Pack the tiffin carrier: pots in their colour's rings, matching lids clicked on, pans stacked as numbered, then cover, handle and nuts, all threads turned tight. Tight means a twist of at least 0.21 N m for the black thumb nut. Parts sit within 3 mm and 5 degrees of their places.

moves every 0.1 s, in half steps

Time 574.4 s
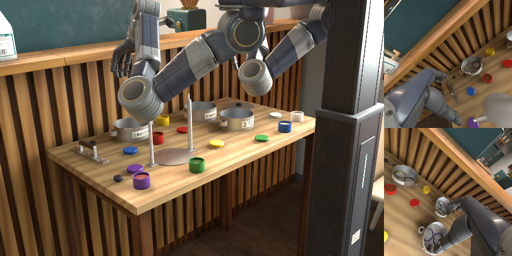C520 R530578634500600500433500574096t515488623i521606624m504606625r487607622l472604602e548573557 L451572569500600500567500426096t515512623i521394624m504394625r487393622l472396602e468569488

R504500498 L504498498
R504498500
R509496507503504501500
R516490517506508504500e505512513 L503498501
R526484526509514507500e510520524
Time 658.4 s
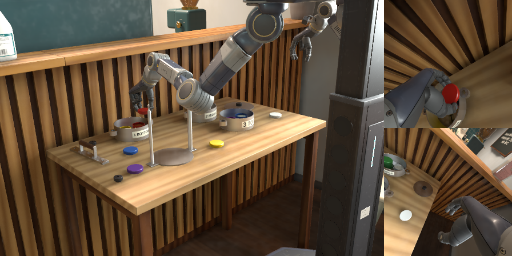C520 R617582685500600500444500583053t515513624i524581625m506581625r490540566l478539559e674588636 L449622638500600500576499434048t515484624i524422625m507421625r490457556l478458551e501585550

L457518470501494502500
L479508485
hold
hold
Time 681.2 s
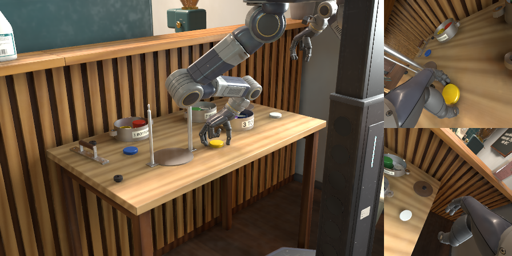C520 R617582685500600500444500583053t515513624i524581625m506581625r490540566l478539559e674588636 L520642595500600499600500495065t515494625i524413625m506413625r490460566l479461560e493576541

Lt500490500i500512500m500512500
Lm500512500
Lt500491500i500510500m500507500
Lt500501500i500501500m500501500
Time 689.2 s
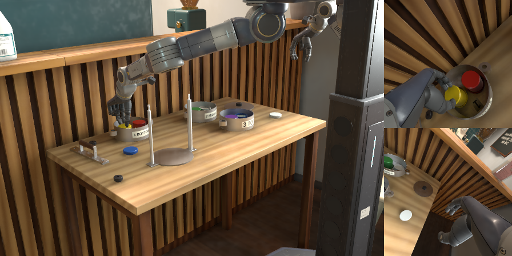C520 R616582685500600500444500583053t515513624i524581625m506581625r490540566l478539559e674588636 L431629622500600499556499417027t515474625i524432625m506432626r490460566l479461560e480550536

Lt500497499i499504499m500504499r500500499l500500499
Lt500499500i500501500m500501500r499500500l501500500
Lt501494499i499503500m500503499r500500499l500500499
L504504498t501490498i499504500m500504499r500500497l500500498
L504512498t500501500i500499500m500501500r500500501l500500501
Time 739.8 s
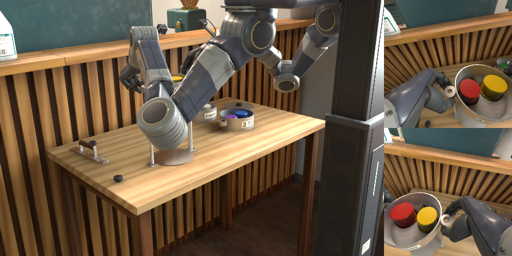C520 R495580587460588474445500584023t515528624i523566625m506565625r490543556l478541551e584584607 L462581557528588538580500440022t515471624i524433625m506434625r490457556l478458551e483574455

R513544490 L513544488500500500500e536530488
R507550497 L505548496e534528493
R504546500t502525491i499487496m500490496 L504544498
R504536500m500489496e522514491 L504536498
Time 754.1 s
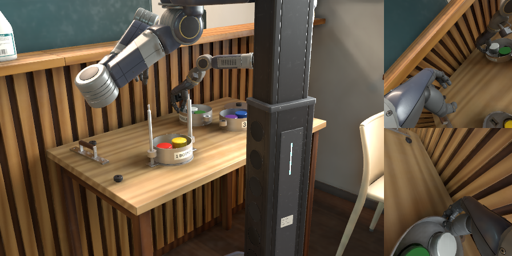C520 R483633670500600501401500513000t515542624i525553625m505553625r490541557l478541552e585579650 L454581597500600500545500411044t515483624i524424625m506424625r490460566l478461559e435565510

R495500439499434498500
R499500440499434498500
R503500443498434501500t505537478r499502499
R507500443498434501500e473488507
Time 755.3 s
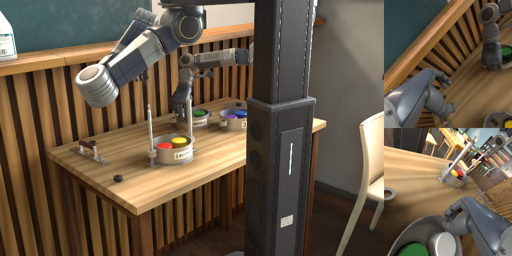C520 R491633639500600500476500403000t515542624i524553626m505552624r489543555l478542551e568572653 L454581597500600500545500411044t515483624i524424625m506424625r490460566l478461559e435565510

R514500488500472500500
R507500495
hold
hold
Rt502520491i497488495m500492496
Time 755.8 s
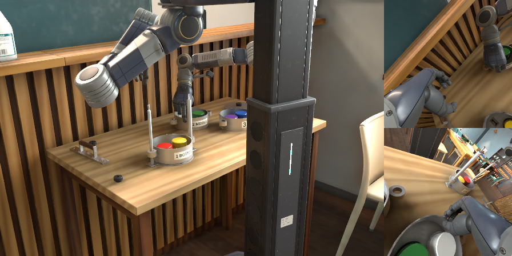C520 R492633637500600500488500401000t515542624i524553626m505552624r489543555l478542551e566571653 L454581597500600500545500411044t515483624i524424625m506424625r490460566l478461559e435565510

R504500498500498500500t500499500i500499500m500499500
Rt500499500i500501500m500501500
Rt500498500i500503500m500503500
R503500501t500498500i500504500m500504500
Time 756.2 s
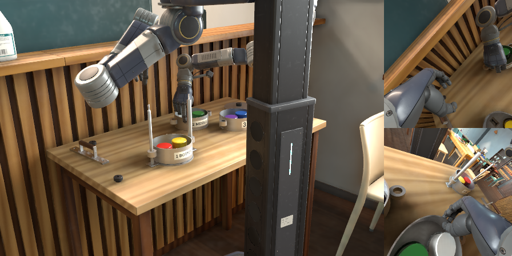C520 R493633637500600500489500401001t515539624i524555626m505554625r489543555l478542551e566571653 L454581597500600500545500411044t515483624i524424625m506424625r490460566l478461559e435565510

Rt500493500i500509500m500509500r500499502l500499501
Rt500491500i500509499m500509500r501496504l501497503
Rt500493500i500506499m501506500r500499505l501498505
Ri500502500r500499503
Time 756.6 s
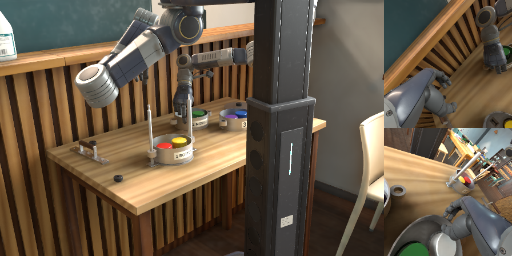C520 R493633637500600500489500401017t515532624i524564625m505563625r490541558l478540553e566571653 L454581597500600500545500411044t515483624i524424625m506424625r490460566l478461559e435565510

Rm501501500r500501505l500500502
R504490498l500501503 L504490500
R504472498 L505472502
R506460500500502500500r500500502l500500502 L513454521503498497500
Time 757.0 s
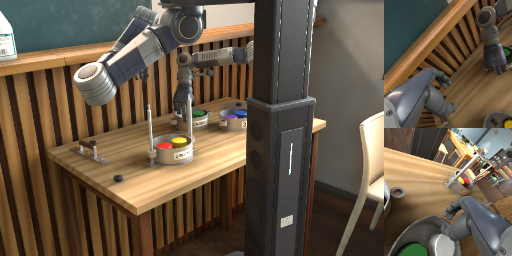C520 R493631637500600500489500401020t515530624i524565626m507564625r490541564l478540558e566571653 L454578597500600500545500411044t515483624i524424625m506424625r490460566l478461559e433563512

R512454497500504500500l500500501 L526440548507494491500
R518462497498516496500r500499501 L541446574512488482500e443454620
R520478496496536495500r500499501l501500501e546508507 L551466594517482474500e465476620
R524492495493552494500e560520499 L554488601522478469500e488506609
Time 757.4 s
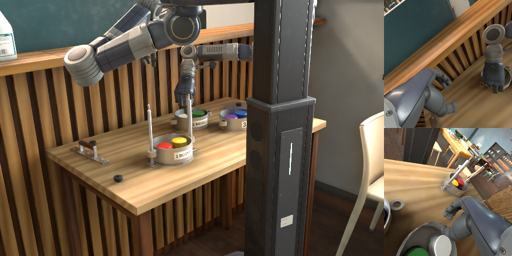C520 R495623637502600499475499403020t515530624i524565626m507564625r490541565l478540559e573570655 L462568613513599509553501415044t515483624i524424625m506424625r490460566l478461559e422555536

R529496492491558493500e570528491 L557506602522478469500e506528595
R532498493491558493500l500499501 L550534592521480472500e522552564
R533500497492558490500 L542570576520480475500e537580522
R532500500492560490500 L532596556518484480500e547588487
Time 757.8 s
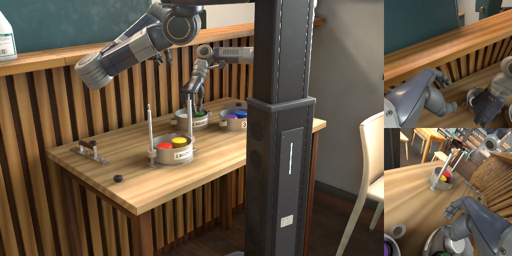C520 R501623636505599491440496420020t515530624i524565626m507564625r490540566l479539560e589577652 L472573632529592525564500424044t515483624i524424625m506424625r490460566l478461559e426566550

R530500505493560492500 L524610538511492489500e546576470
R529502512493560492500 L517618526e543562463
R526502517492558490500 L511622517e542552459
R522502523491558493500 L506622510e539542458
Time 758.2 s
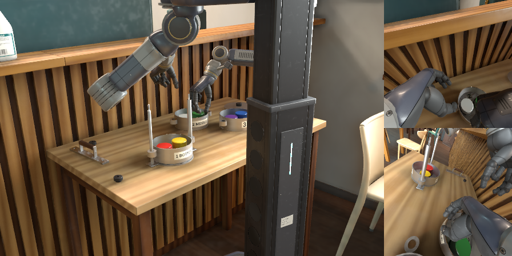C520 R508623638506598481408498460020t515530624i524565626m507564625r490540566l478539560e603582645 L477601641534588532569500427044t515483624i524424625m506424625r490460566l478461559e435580543

R522502528491560495500 L504618505e536534462
R520500528490560497500 L504598500e527524472
R516500528490558502500 L504568498
R515500531489558505500 L501538497
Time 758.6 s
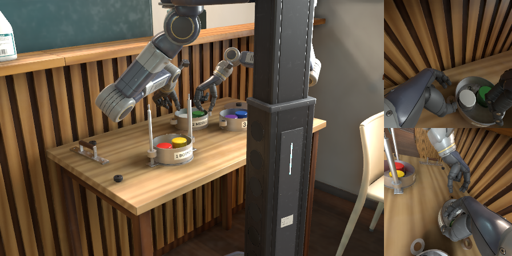C520 R512623644499597474400498499020t515530624i524565626m507564625r490540566l478539560e612588634 L478621642534588532569500427044t515483624i524424625m506424625r490460566l478461559e441585537

R515502531490558506500 L499514498
R514502533491558506500 L499502498
R512500536491558504500
R511500537490560506500
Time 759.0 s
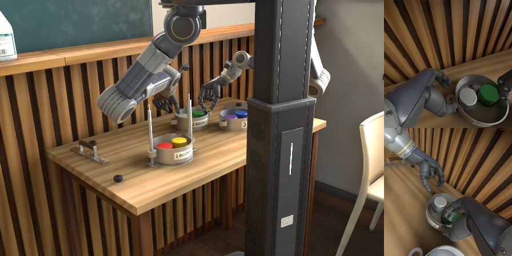C520 R514624652480593471412496548020t515530624i524565626m507564625r490540566l478539560e615595620 L478624642534588532569500427044t515483624i524424625m506424625r490460566l478461559e442586536

R510502539490560506500
R508502542491558506500
R507502545491558504500
R506500541491552504500
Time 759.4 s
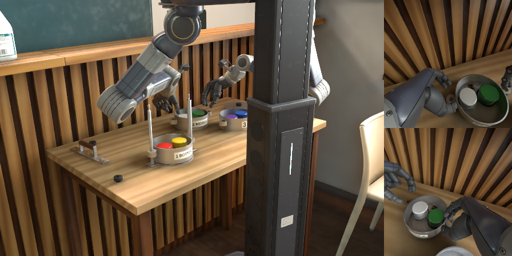C520 R515624661465590476438497579020t515530624i524565626m507564625r490540566l478539560e609601606 L478624642534588532569500427044t515483624i524424625m506424625r490460566l478461559e442586536

R504500531493538505500
R503500518497522503500
R503500507500510500500
R502500499
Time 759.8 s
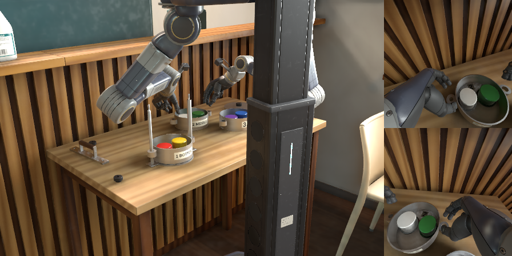C520 R515624667457588482460500592020t515530624i524565626m507564625r490540566l478539560e604603602 L477624642534588532569500427044t515483624i524424625m506424625r490460566l478461559e442586536

hold
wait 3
R500498496
hold
hold
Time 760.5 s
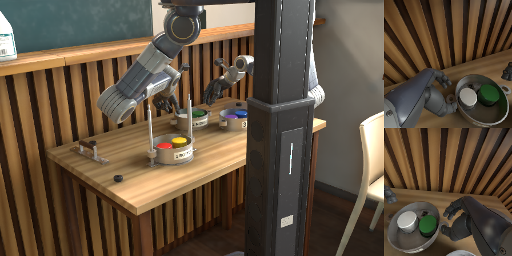C520 R515624667457589482460500592020t515530624i524565626m507564625r490540566l478539560e603603601 L477624642534588532569500427044t515483624i524424625m506424625r490460566l478461559e442586536

hold
Le485488506
Le463466520
L501500497e451452529
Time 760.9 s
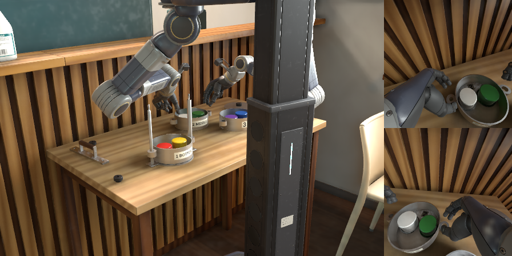C520 R515624667457589482460500592020t515530624i524565626m507564625r490540566l478539560e603603601 L477624642534588532569500427044t515483624i524424625m506424625r490460566l478461559e438582538

Le451446533
Le455442538
Le458440541
Le465442542
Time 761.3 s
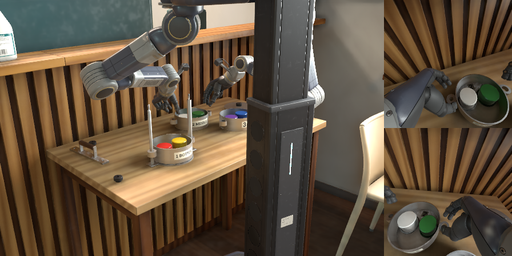C520 R515624667457589482460500592020t515530624i524565626m507564625r490540566l478539560e603603601 L477624642534588532569500427044t515483624i524424625m506424625r490460566l478461559e428570546

L502498499e477460529
hold
hold
Re506496510
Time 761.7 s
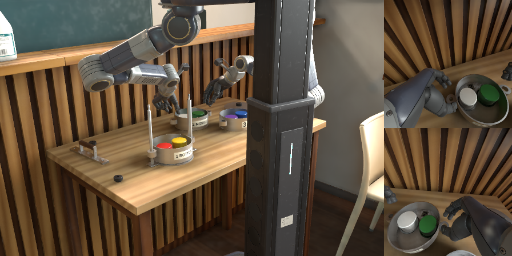C520 R515624667457589482460500592020t515530624i524565626m507564625r490540566l478539560e603603601 L477624642534588532569500427044t515483624i524424625m506424625r490460566l478461559e426565550

Re527490528
Re546478548
R502500499e552470559
Re551464561
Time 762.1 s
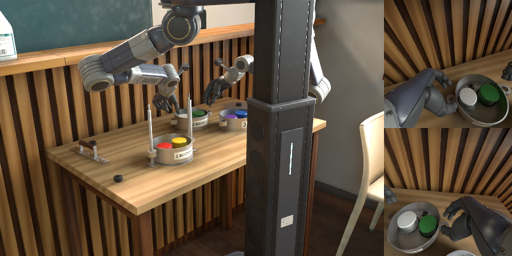C520 R515624667457589482460500592020t515530624i524565626m507564625r490540566l478539560e612599610 L477624642534588532569500427044t515483624i524424625m506424625r490460566l478461559e426565550

Re546460561
Re540456561
Re536452563
Re530448563
